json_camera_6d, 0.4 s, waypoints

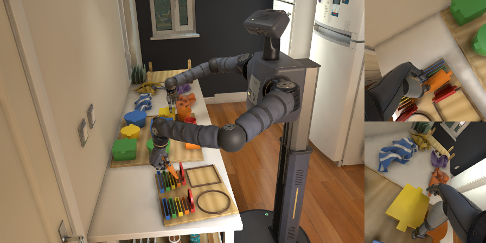R -72 -92 1968, 5 89 44, 0 -44 90, 96, tips 15 -18 120, 21 111 121, 4 112 122, -12 112 118, -28 110 98. L -66 190 1342, 54 59 59, 80 -58 -16, 0, tips 15 -41 124, 22 -53 125, 7 -52 125, -10 -42 56, -22 -41 51. Base. Camera 894, -5 -89 -45
{"right": {"position": [-0.072, -0.092, 1.968], "rotation": [-0.999, 0.048, 0.024, 0.000, -0.444, 0.896], "gripper": 0.096, "thumb": [0.015, -0.018, 0.120], "index": [0.021, 0.111, 0.121], "middle": [0.004, 0.112, 0.122], "ring": [-0.012, 0.112, 0.118], "little": [-0.028, 0.110, 0.098]}, "left": {"position": [-0.066, 0.190, 1.342], "rotation": [-0.247, -0.561, 0.790, 0.802, -0.576, -0.159], "gripper": 0.000, "thumb": [0.015, -0.041, 0.124], "index": [0.022, -0.053, 0.125], "middle": [0.007, -0.052, 0.125], "ring": [-0.010, -0.042, 0.056], "little": [-0.022, -0.041, 0.051]}, "base": [0.000, 0.000, 0.000]}

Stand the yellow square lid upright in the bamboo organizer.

{"right": {"position": [-0.070, -0.066, 1.981], "rotation": [-0.999, 0.048, 0.023, 0.000, -0.445, 0.895], "gripper": 0.096, "thumb": [0.015, -0.017, 0.120], "index": [0.021, 0.111, 0.121], "middle": [0.004, 0.112, 0.122], "ring": [-0.012, 0.112, 0.118], "little": [-0.028, 0.110, 0.098]}, "left": {"position": [-0.059, 0.199, 1.346], "rotation": [-0.209, -0.578, 0.789, 0.823, -0.540, -0.178], "gripper": 0.000, "thumb": [0.021, -0.083, 0.098], "index": [0.019, -0.033, 0.114], "middle": [0.004, -0.031, 0.112], "ring": [-0.010, -0.043, 0.056], "little": [-0.021, -0.041, 0.052]}, "base": [0.000, 0.000, 0.000]}
